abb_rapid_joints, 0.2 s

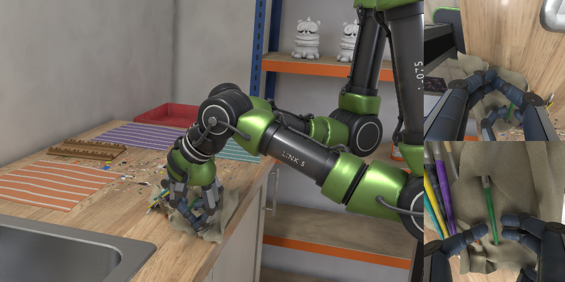R joints -46 -2 111 -28 -80 -136, 403 36 915, 0 1 -100, -100 2 0, 17, tips 0 -17 129, 12 17 131, -12 17 131. L joints -9 -24 133 4 -71 -166, 356 138 937, -5 -22 -97, 100 0 -5, 0, tips 0 4 144, 12 -4 146, -12 -4 146. Torso joints 697. Base. Camera 86 950 1330, 28 -92 -27, -95 -30 5
T_ROB_R: MoveAbsJ [-45.6,-2.3,111.4,-28.2,-80.2,-135.5], vmax, fine, tool0;
T_ROB_R: g_MoveTo 16.8;
T_ROB_R: Set_thumb [0.0,-17.1,129.3];
T_ROB_R: Set_index [11.5,16.6,130.8];
T_ROB_R: Set_middle [-11.5,16.8,130.8];
T_ROB_L: MoveAbsJ [-9.0,-24.0,133.3,4.3,-70.5,-166.2], vmax, fine, tool0;
T_ROB_L: g_MoveTo 0.0;
T_ROB_L: Set_thumb [0.0,4.3,144.3];
T_ROB_L: Set_index [11.5,-4.1,146.5];
T_ROB_L: Set_middle [-11.5,-4.0,146.5];
Set_torso [696.8];
Set_base [0.0,0.0,0.0];

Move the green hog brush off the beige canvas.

T_ROB_R: MoveAbsJ [-45.6,-2.2,111.0,-28.2,-80.0,-135.4], vmax, fine, tool0;
T_ROB_R: g_MoveTo 16.9;
T_ROB_R: Set_thumb [0.0,-17.4,129.4];
T_ROB_R: Set_index [11.5,16.5,130.9];
T_ROB_R: Set_middle [-11.5,16.7,130.9];
T_ROB_L: Set_thumb [0.0,2.7,143.7];
T_ROB_L: Set_index [11.5,-1.4,145.4];
T_ROB_L: Set_middle [-11.5,-1.3,145.4];
